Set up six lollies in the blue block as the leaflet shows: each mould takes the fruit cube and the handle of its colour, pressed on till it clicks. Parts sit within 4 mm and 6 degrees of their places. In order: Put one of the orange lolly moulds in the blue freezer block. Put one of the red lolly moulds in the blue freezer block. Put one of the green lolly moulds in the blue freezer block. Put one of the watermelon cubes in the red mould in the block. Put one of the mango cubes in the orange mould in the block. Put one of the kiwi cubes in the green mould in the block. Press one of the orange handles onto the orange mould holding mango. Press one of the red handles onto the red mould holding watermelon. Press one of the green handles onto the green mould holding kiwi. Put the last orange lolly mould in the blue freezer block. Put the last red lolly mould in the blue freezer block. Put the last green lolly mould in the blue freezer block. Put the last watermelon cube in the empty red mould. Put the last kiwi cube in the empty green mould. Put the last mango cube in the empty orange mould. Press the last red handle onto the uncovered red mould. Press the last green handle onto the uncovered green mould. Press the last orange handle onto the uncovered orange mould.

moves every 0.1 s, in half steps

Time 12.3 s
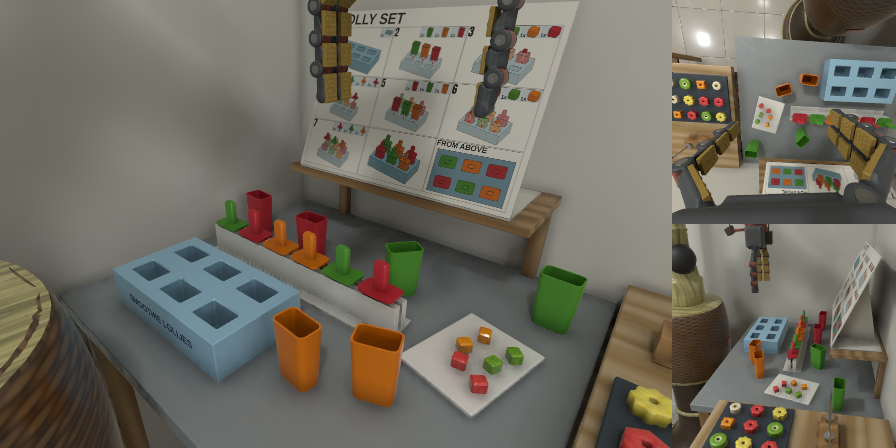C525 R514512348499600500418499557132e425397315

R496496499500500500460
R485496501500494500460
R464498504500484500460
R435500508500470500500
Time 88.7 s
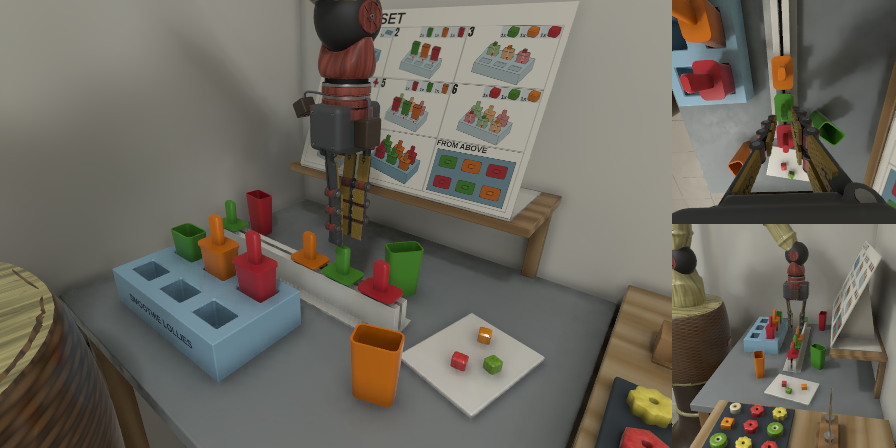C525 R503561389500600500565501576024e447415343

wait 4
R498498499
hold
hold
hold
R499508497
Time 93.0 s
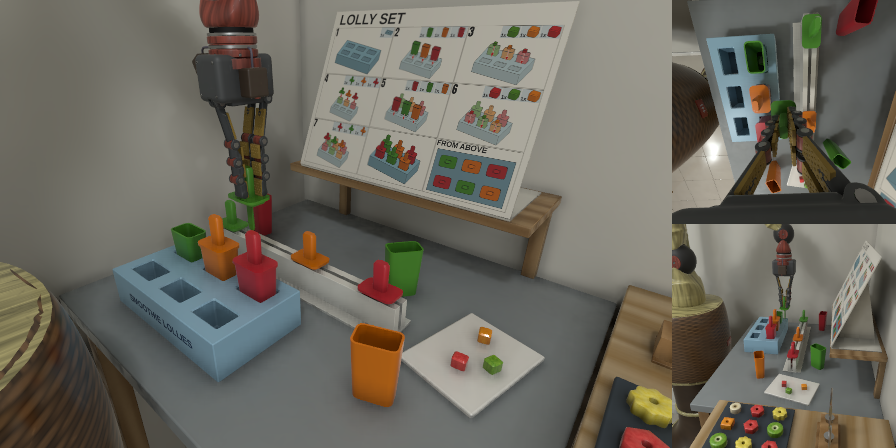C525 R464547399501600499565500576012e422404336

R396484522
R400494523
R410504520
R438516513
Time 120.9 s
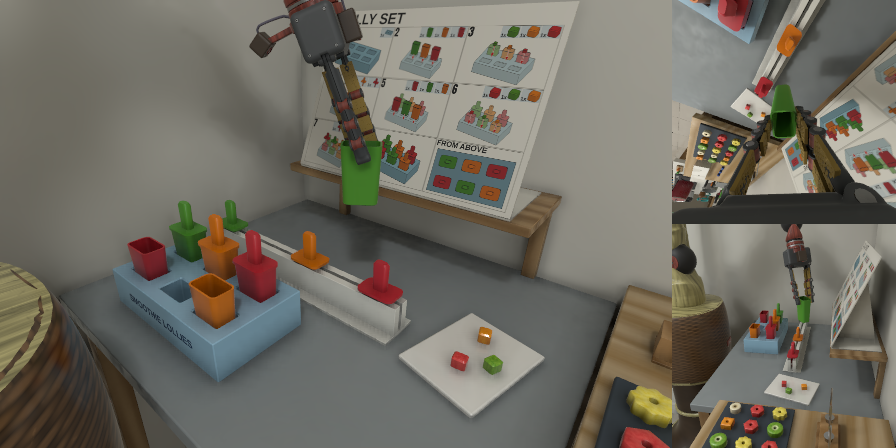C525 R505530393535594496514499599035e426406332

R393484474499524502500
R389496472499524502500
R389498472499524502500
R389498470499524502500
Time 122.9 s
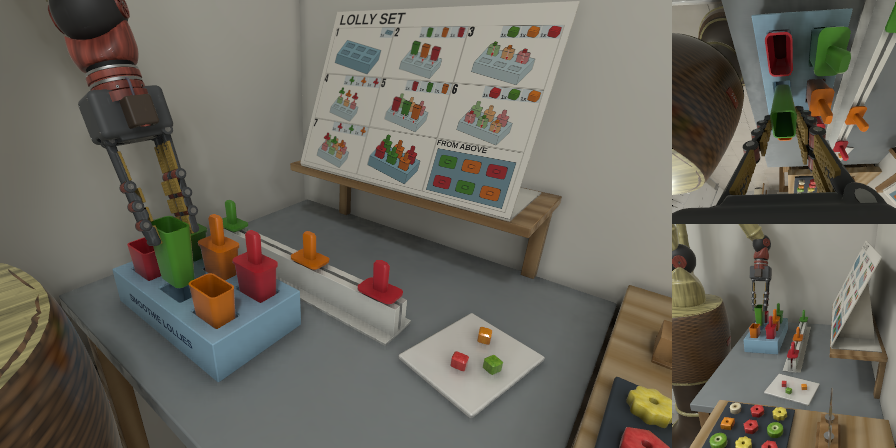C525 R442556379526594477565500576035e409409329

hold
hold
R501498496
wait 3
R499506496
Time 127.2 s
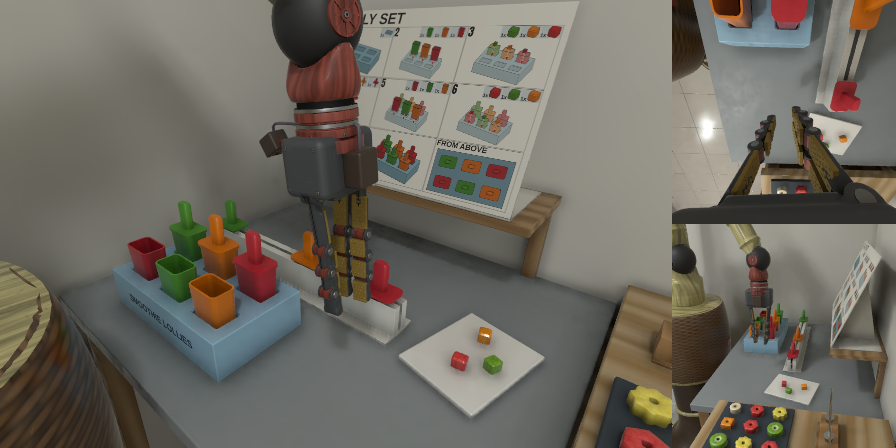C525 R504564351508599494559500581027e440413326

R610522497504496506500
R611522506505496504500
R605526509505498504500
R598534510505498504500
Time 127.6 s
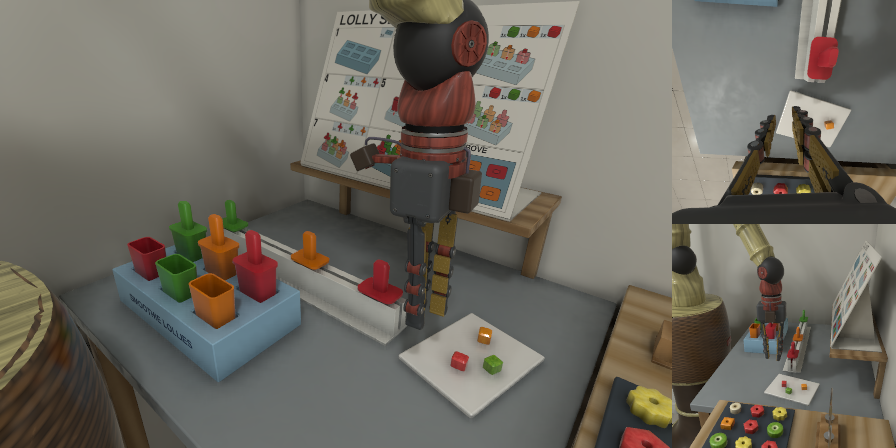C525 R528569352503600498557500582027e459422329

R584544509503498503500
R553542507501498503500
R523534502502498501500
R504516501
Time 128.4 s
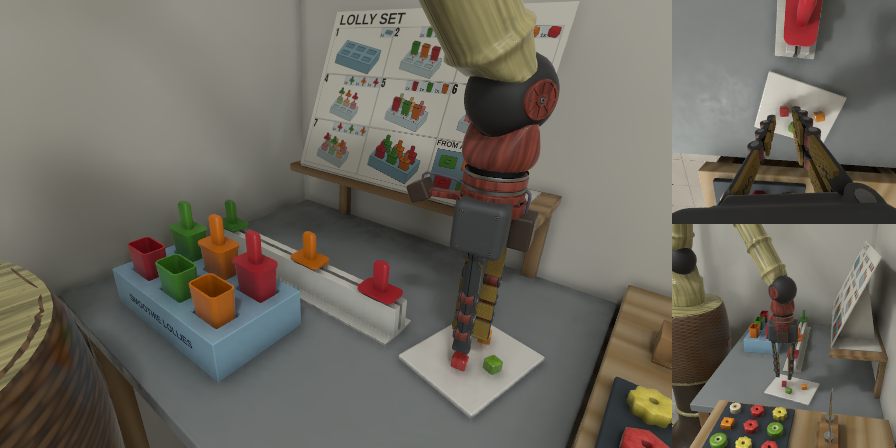C525 R541579353500600500555500583027e472432331

hold
R496496501
hold
hold
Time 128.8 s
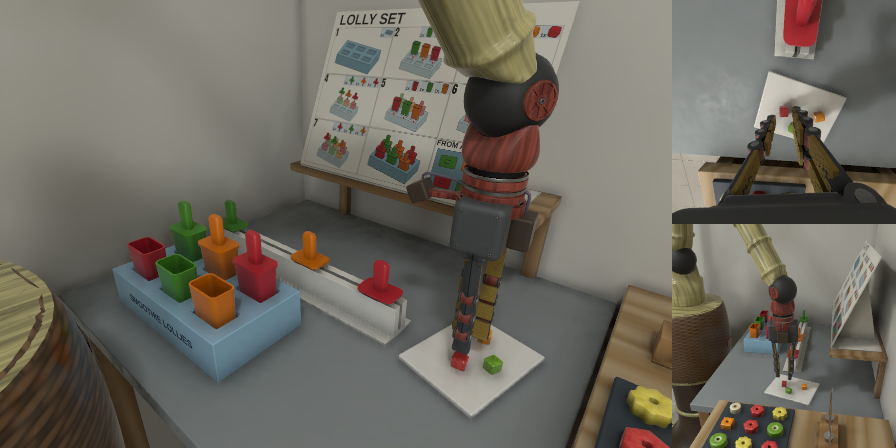C525 R540579354500600500555500583027e472432331

hold
R496506501
R495518502500502500500
R495530502
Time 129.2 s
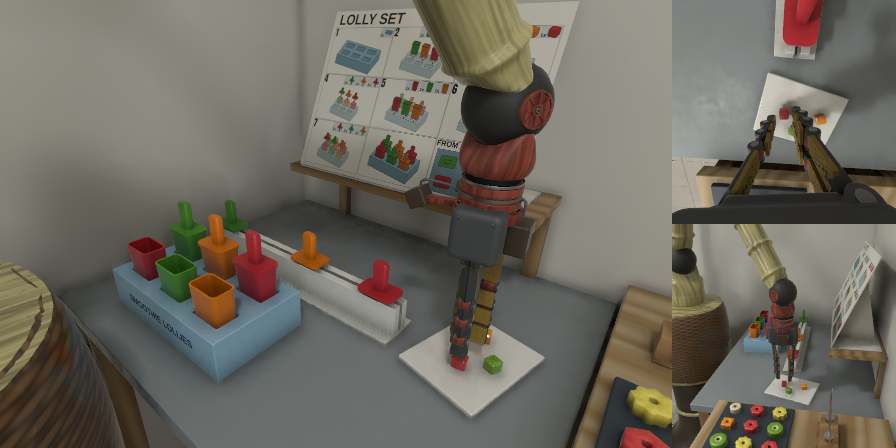C525 R540582354500600500556500583027e473433331

R497532501
R496524499
R498510499
R498502499
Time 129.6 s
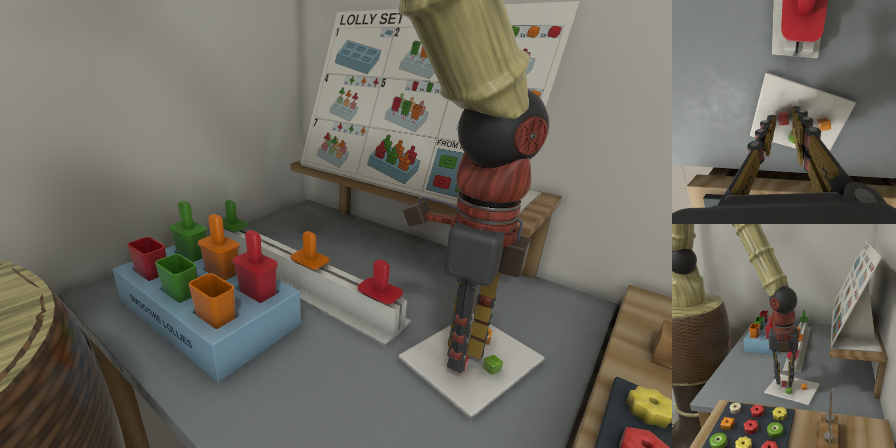C525 R540587354500600500556500583027e475437332

hold
hold
R498496499500500500490
hold
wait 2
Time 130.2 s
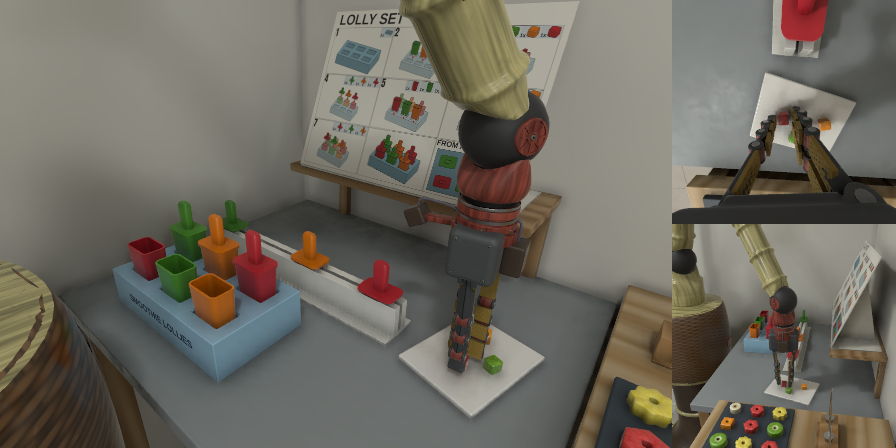C525 R540587354500600500556500583022e476437332

hold
hold
hold
hold
R496474499
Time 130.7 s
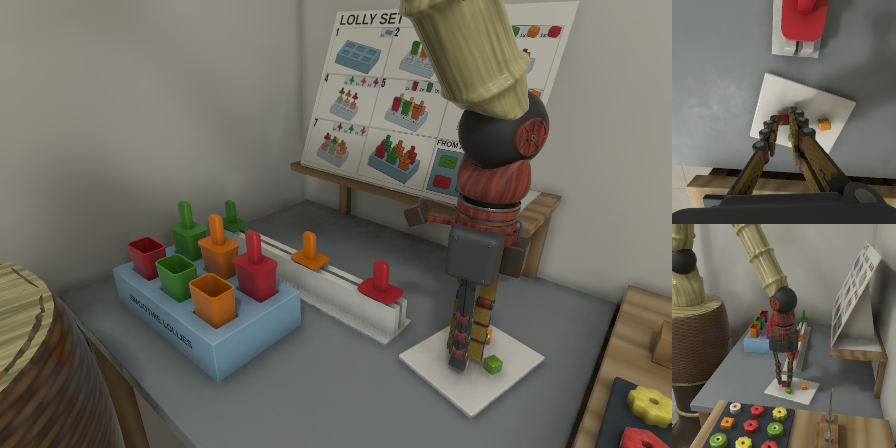C525 R540587354500600500556500583017e476437332

R496448499
R492416499
R482398498500502500500
R472390500
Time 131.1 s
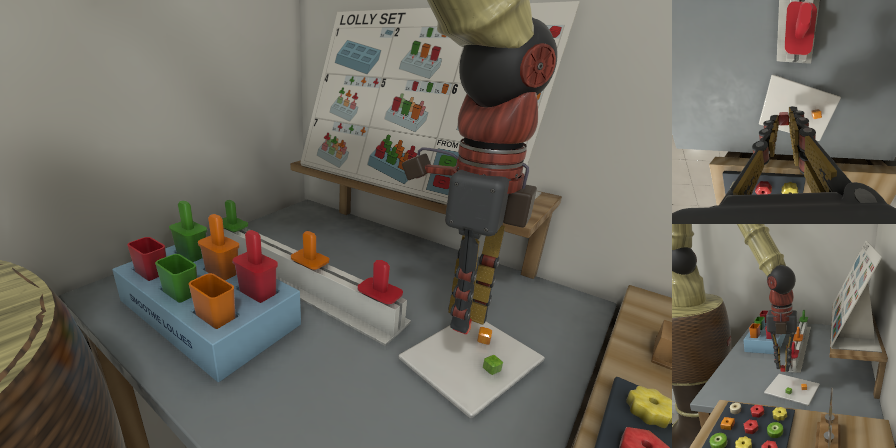C525 R538569354501600500557499582017e468427330

R455398501500502500500
R430420500
R409442499499502502500
R394470499499504502500
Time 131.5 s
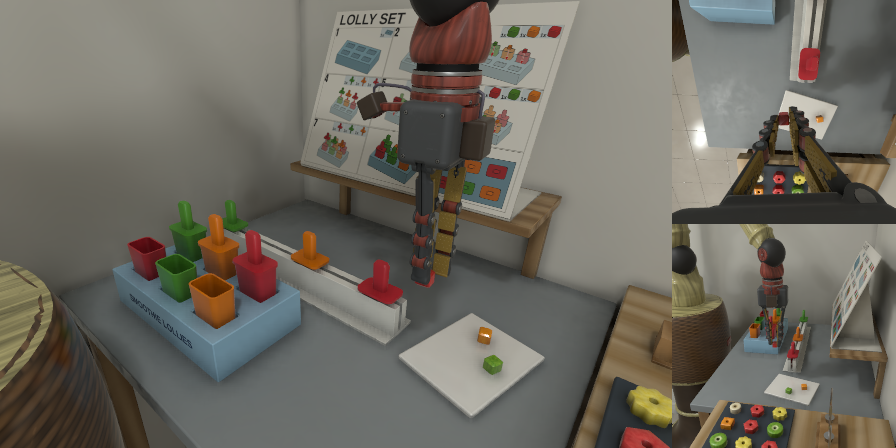C525 R523554354501600500558499582017e452415326

R390488504
R387498507499502502500
R387498512499502502500
R386498516501504503500
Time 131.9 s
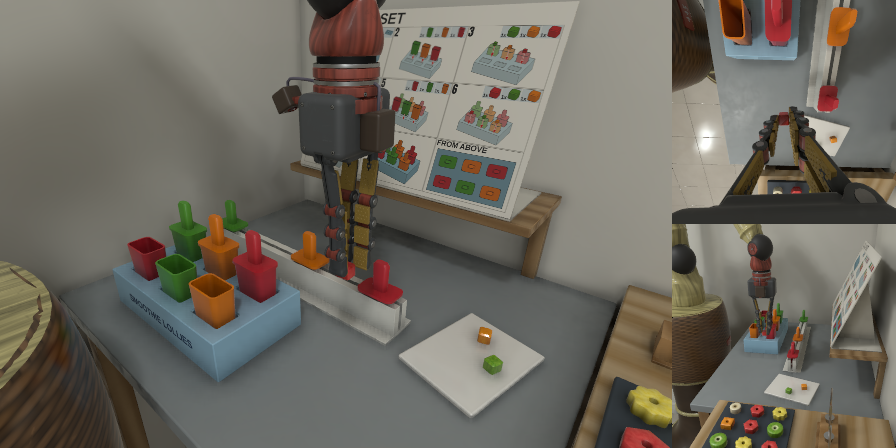C525 R500554356501600500559500580017e436409324

R386498520
R390496526501502503500
R390498532499502502500
R393498537
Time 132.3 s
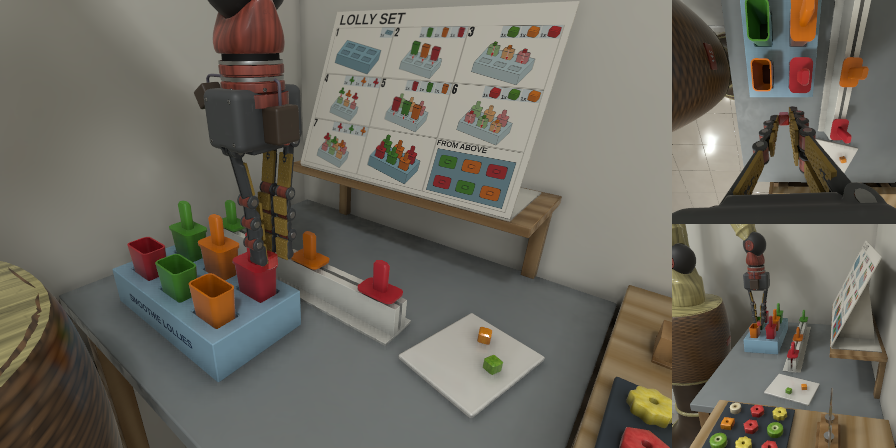C525 R476554362501600499561500579017e422405321

R394498540501502503500
R397498543503504503500
R397498548
R402498553501502503500
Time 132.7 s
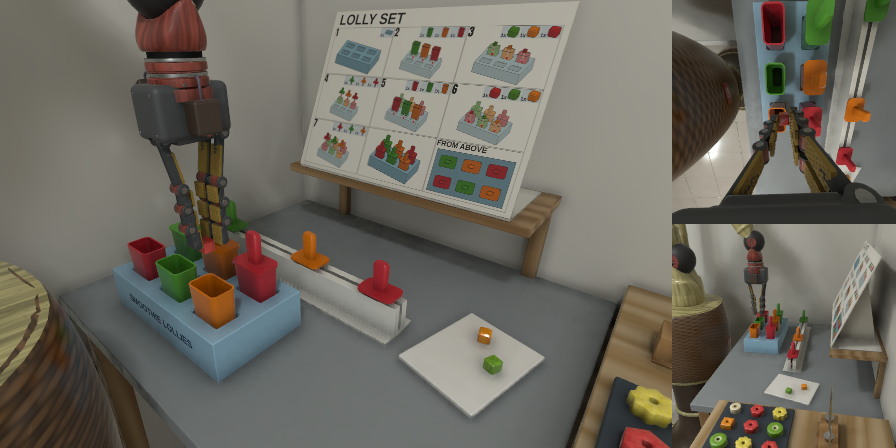C525 R455553372501600500562499578017e413404319

R405498557501502503500
R405500561e486506514
R407502562503502503500
R414514560
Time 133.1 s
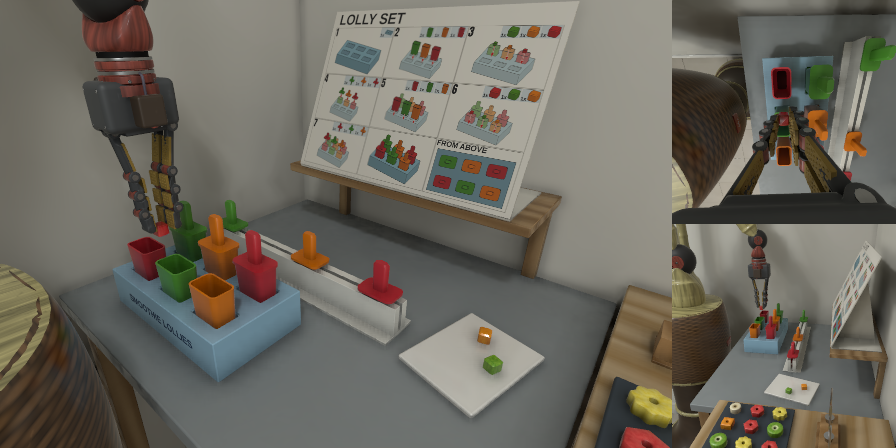C525 R435554385502600500564499577017e410404321

R425526554503502503500
R451532535
R477530515501502503500
R494516504
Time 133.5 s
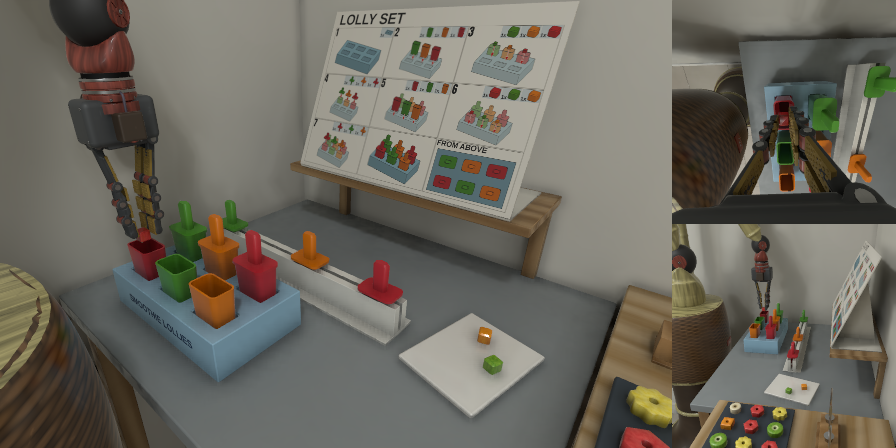C525 R426561392501600499564500576017e410407330

R498504499
hold
hold
hold
hold
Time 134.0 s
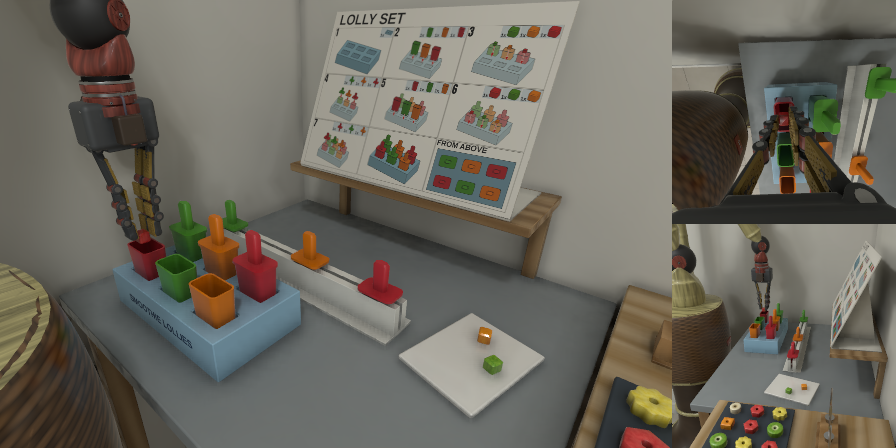C525 R426561392501600500565500576017e410407331

R503498497
hold
hold
R501496496
hold
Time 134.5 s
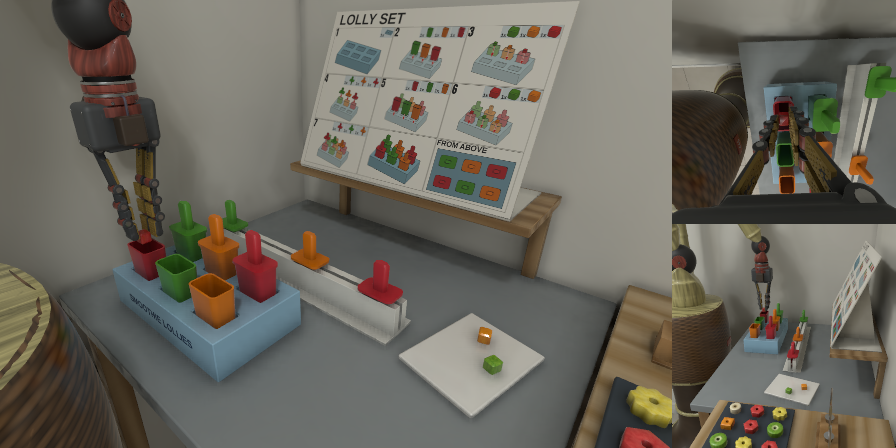C525 R427561392501600500565500576017e410407331

hold
R501512496
R503524497499500502507
R503520497
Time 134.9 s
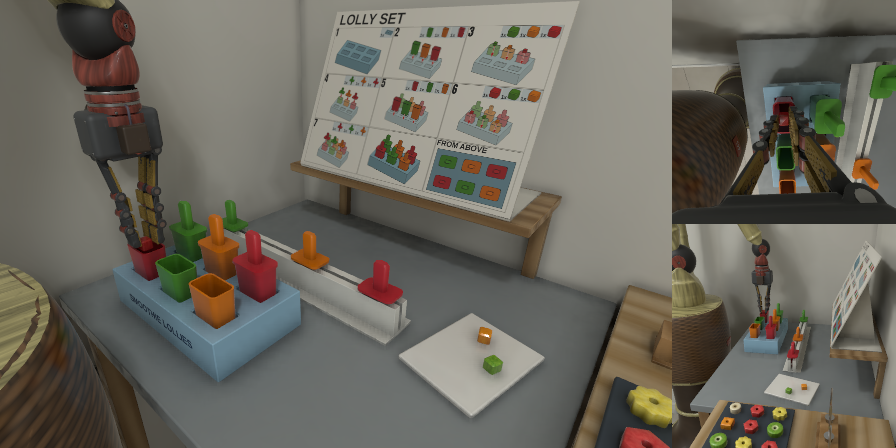C525 R427565391500600499565501576017e411409334

R503504499502500501500
hold
hold
hold
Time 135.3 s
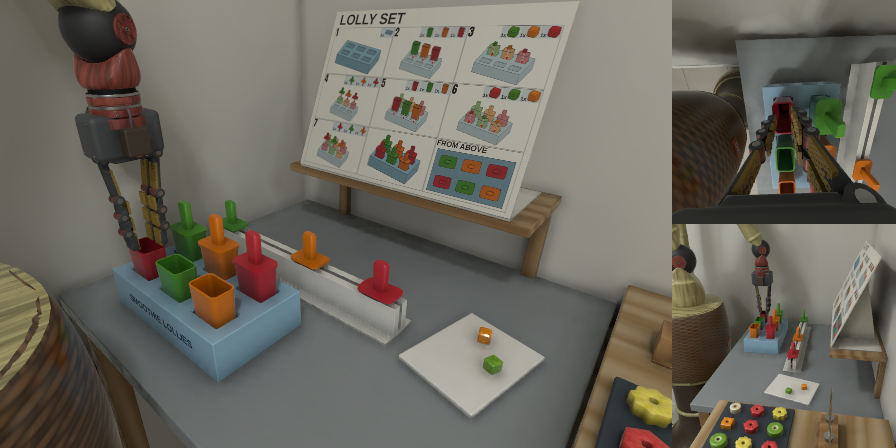C525 R427565391500600500565500576024e411409334

hold
hold
R501474496500496500503
R504448495500494500500
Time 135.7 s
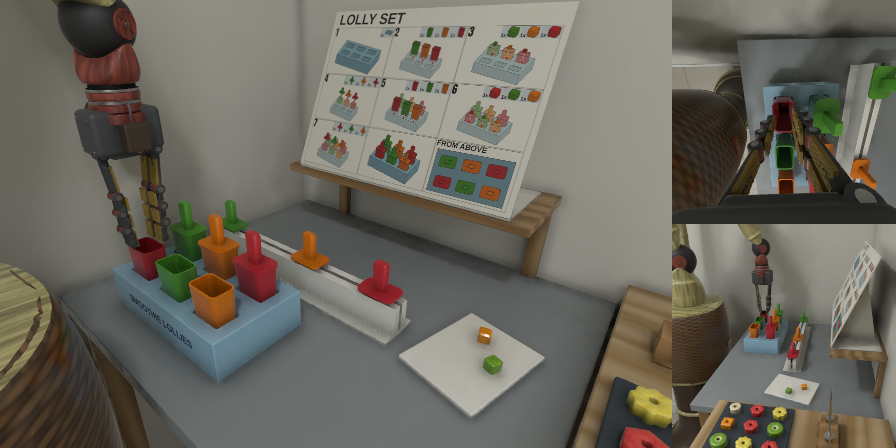C525 R427562391500600500563500577027e411408333

R523430489500488500500
R548430479500482500500
R578448473500480500500
R596470469498480499500
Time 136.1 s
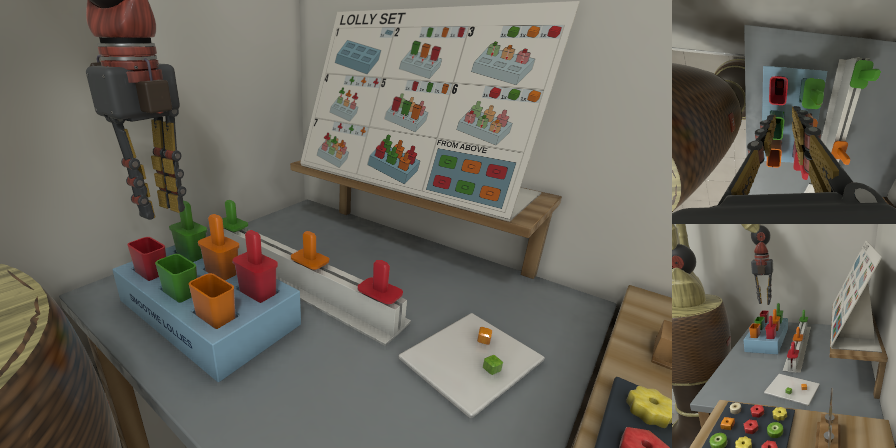C525 R439550387499600501553500585027e410404322

R604488466498478499500
R606494466499476497500
R605496462499476497500
R605496462499476497500
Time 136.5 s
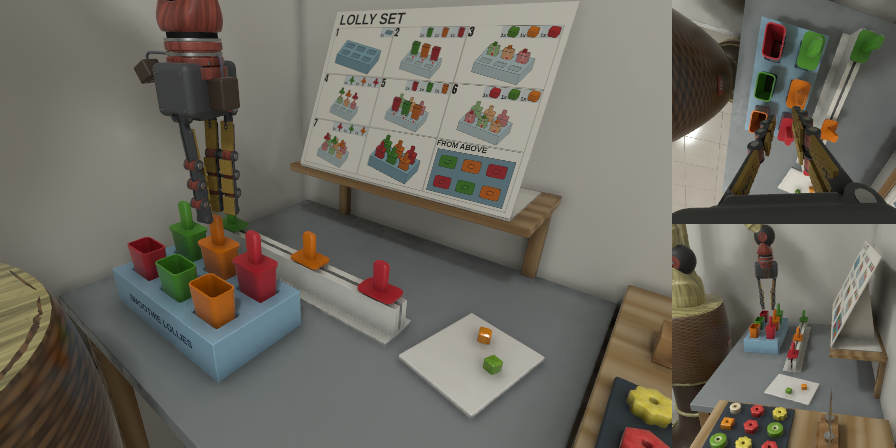C525 R461549381499600501538500592027e415404323

R605498462499476497500
R607500463499474497500
R607500463497474497500
R607500464497474497500
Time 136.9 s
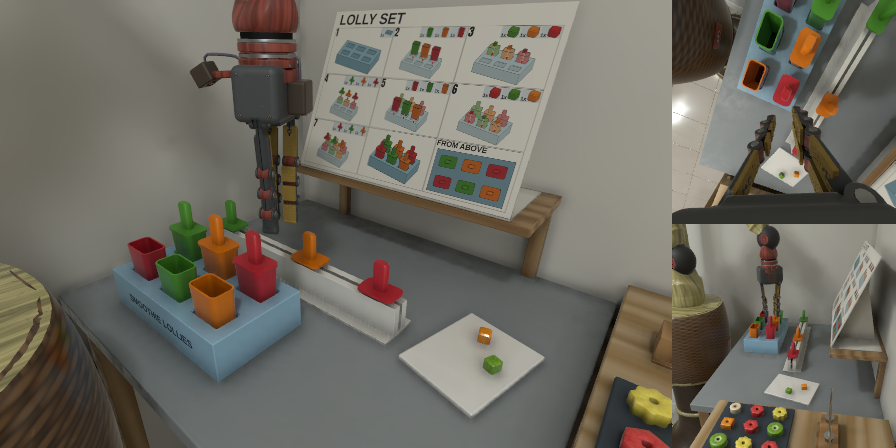C525 R483549373499600500521500598027e424405325

R607498464499474497500
R607498464499474497500
R607498463499474497500
R605500464499474497500
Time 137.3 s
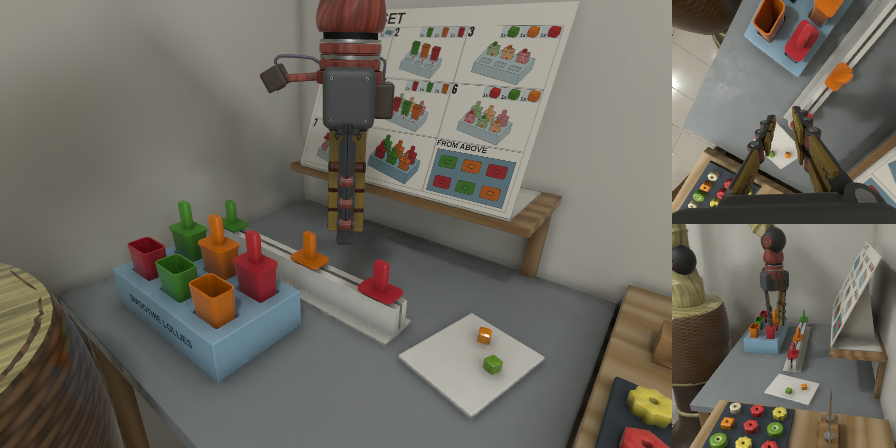C525 R505549366499600500502500600027e437408327

R605500464499474497500
R605500464499474497500
R605502464499474497500
R602508465499476497500
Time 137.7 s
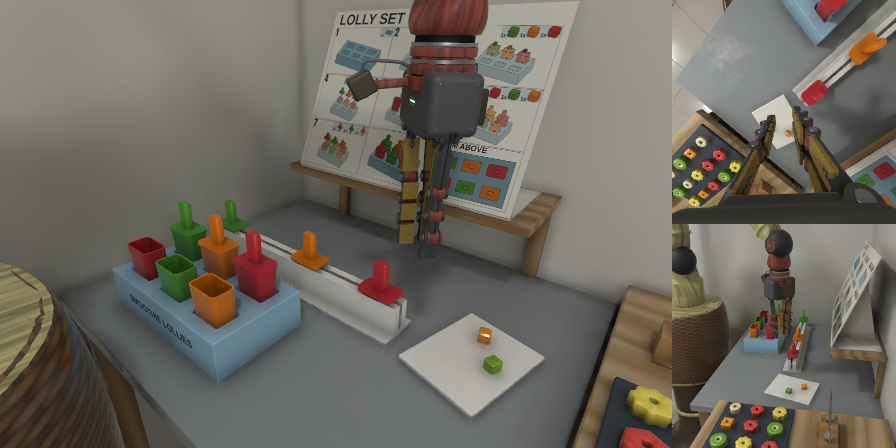C525 R528550359499600500483500599027e450413328

R597522467499476497500
R592542470499476497500
R575564474501478498500
R561582480501480498500
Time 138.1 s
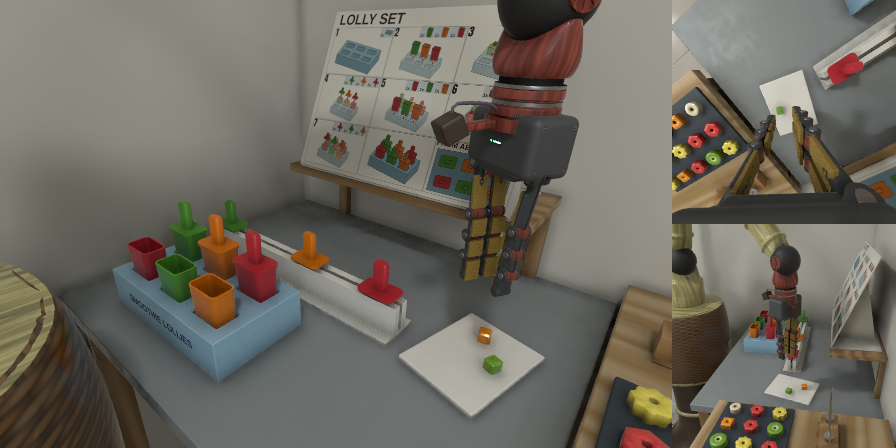C525 R546560353499600501467499595027e466423328

R539592487499480497500
R522590493499482496500
R508570496501486496500
R499544497501492498500
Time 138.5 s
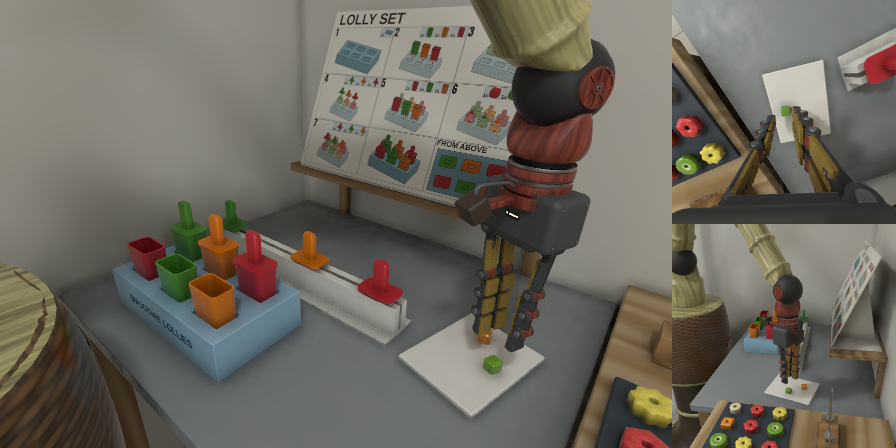C525 R550577352499600500457499590027e477434330

R498520499
hold
R498498499
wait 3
R496496501
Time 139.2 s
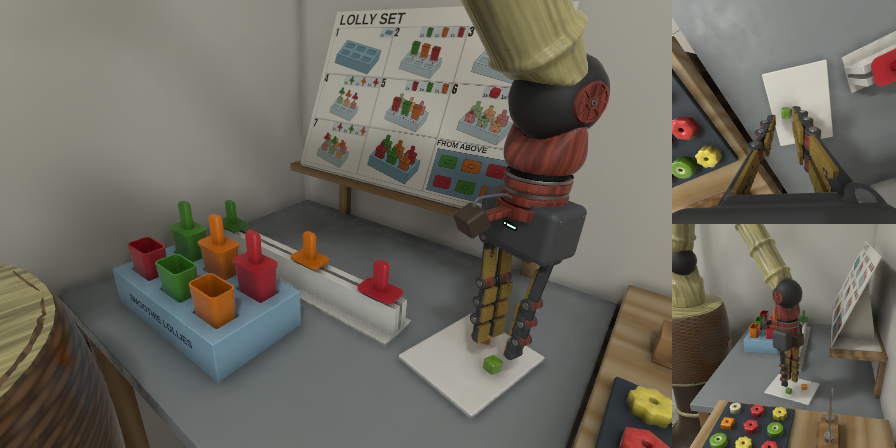C525 R551579352500600500456500590027e478435330

hold
R496496501
hold
hold
R497508503
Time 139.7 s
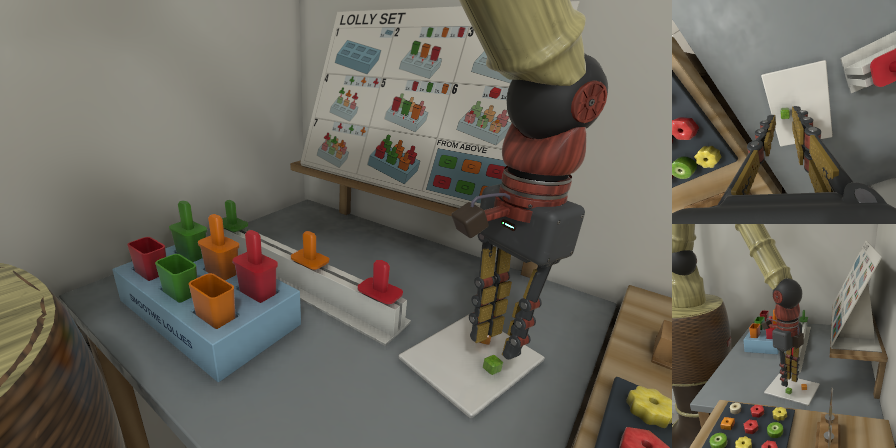C525 R550579352500600500456500590027e478435330

R498518506
R499530504
R499530502
R496524499
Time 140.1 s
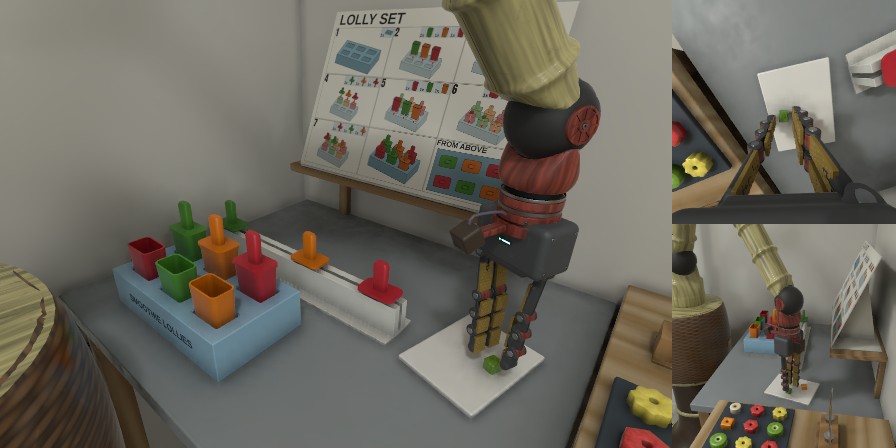C525 R550585353499600500456500590027e481439332

R496512499
hold
hold
R498496499501500498489
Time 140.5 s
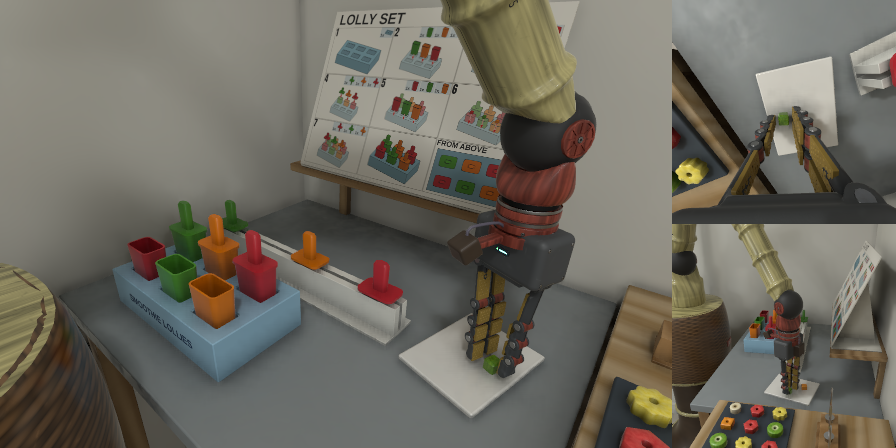C525 R550587353500600500456500590027e481440332

hold
hold
hold
hold
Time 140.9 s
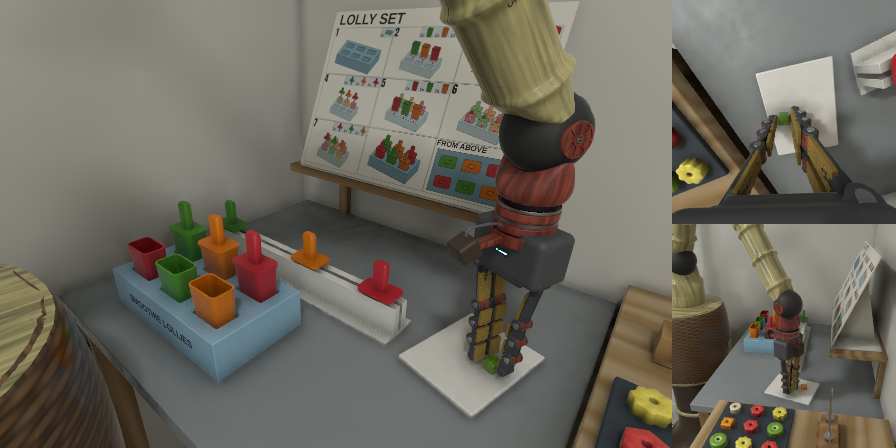C525 R550587352500600500456500590019e481440332

hold
hold
hold
R496474501500502500500
R492452499500504500500
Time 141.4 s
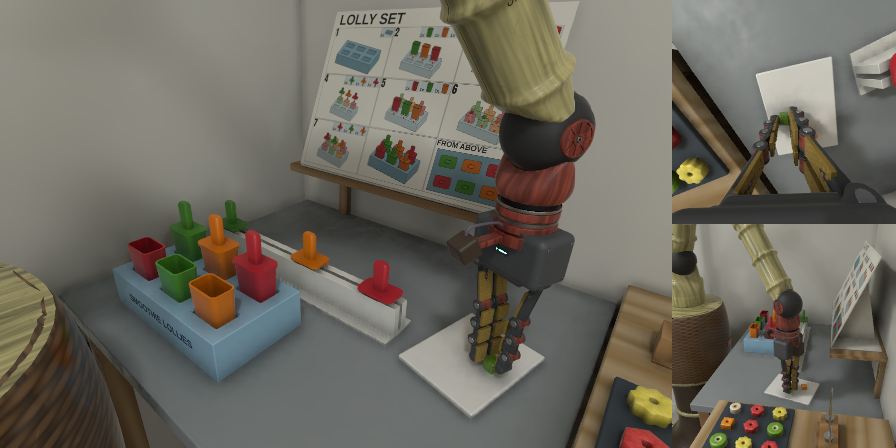C525 R550586353500600500457500590016e480439331

R472428496500512500500
R443424492500522500500
R416436491500528500500
R395460489499530502500
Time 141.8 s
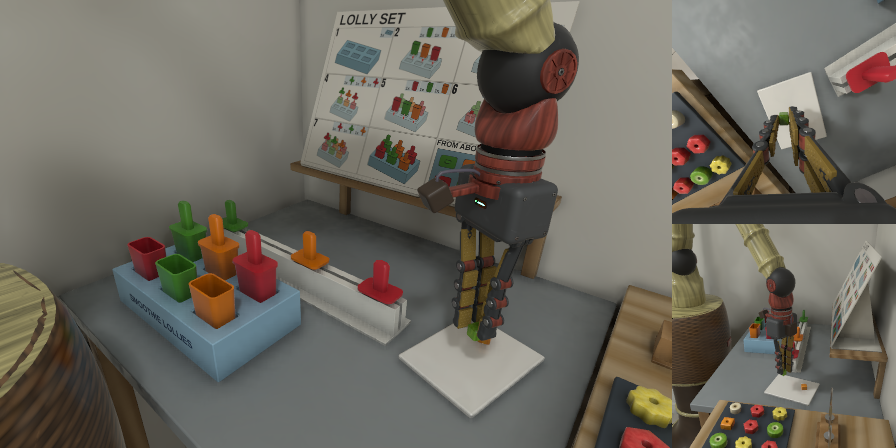C525 R540572351501600501470500595016e469427329

R389474489499530502500
R390478492499530502500
R386480497499532502500
R386480503499534502500
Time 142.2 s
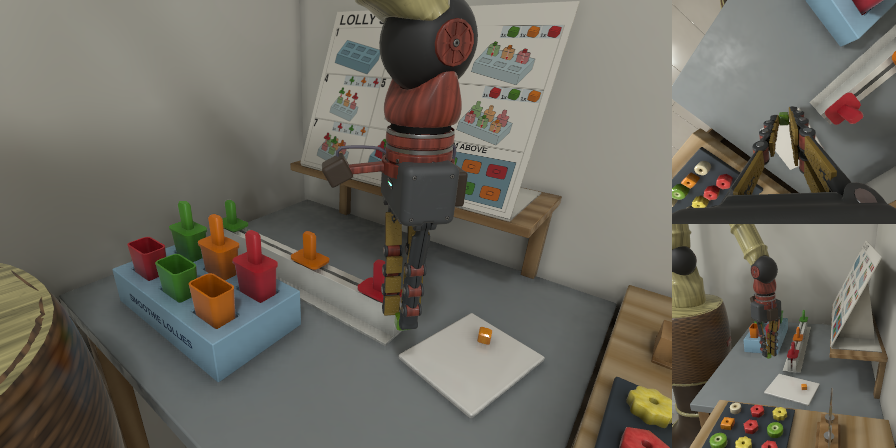C525 R517567350501600500492500600016e453417326

R386478509501534503500
R388478515501534503500
R388480521499534502500
R390478528499534502500
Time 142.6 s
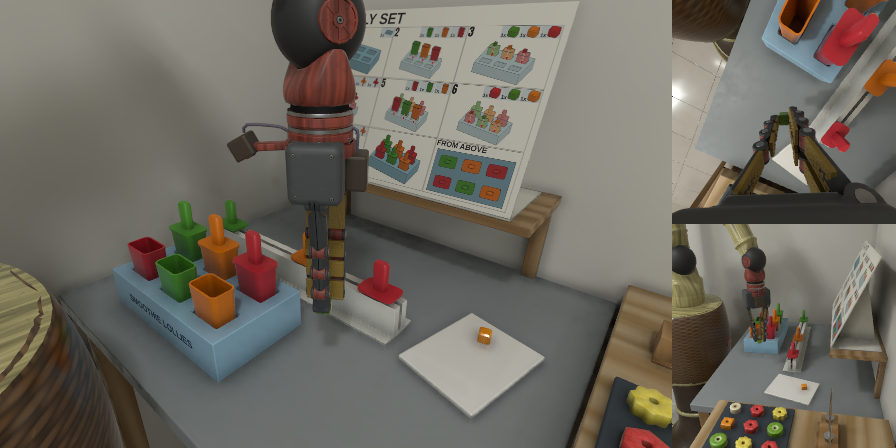C525 R493563353501600500517500599016e436410324

R392478533501534503500
R395478538502534501500
R397478543502532501500
R399478548501532503500
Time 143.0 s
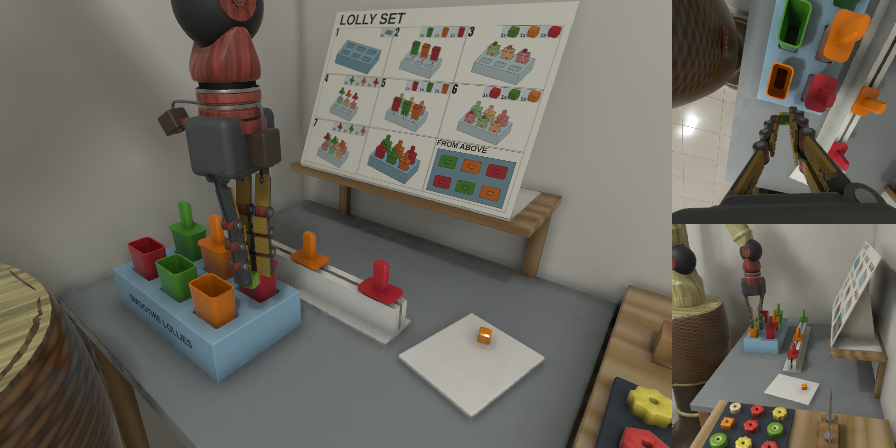C525 R471559361502600499540500591016e421405322

R402480553503530503500
R405484557503530503500
R409496556503528503500
R419508553501524503500
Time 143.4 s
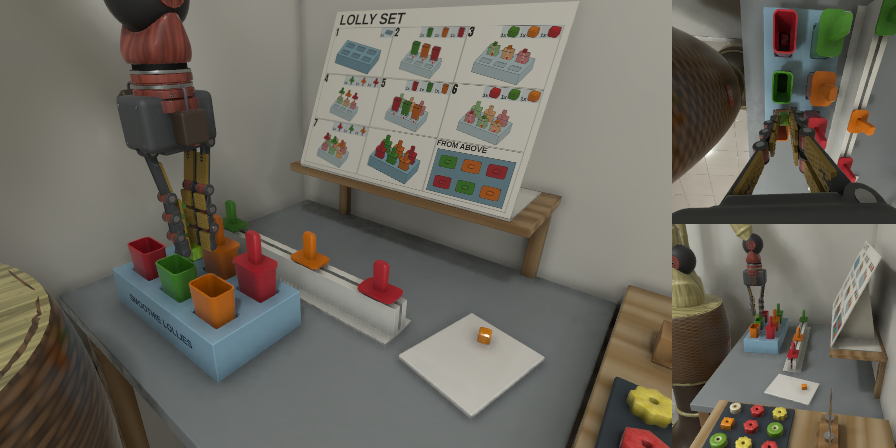C525 R451557373502600500559499580016e413404321

R445520535501516504500
R475526516502510505500
R494516504503506503500
R500504500
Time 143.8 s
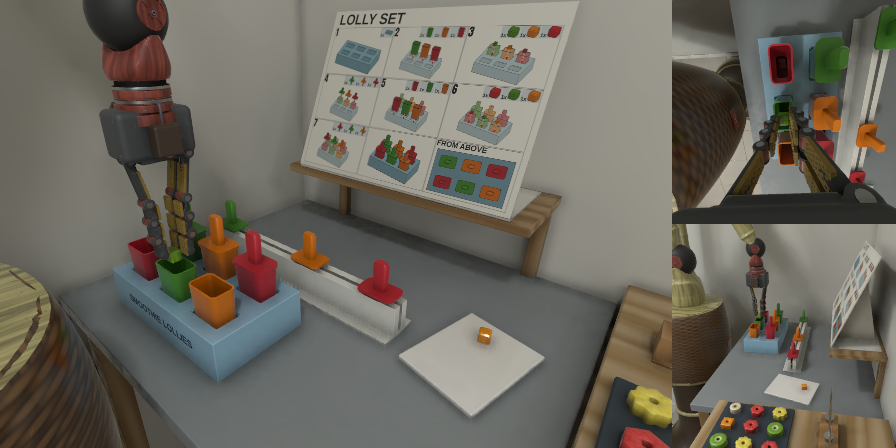C525 R443561378500600499566500575016e414405326

hold
hold
hold
hold
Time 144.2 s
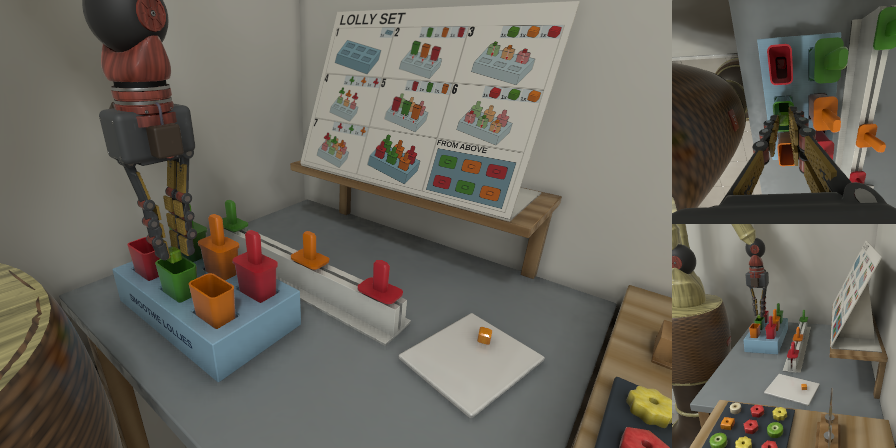C525 R443561378500600500567500575016e414405326

hold
R503498497
hold
hold
hold
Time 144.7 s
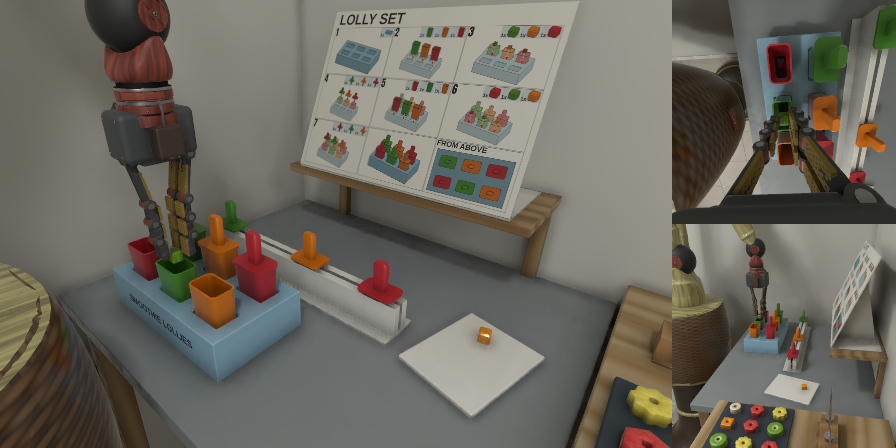C525 R443561378500600500566500575016e414406326

R499510496
R500522494500500500507
R502518494
hold
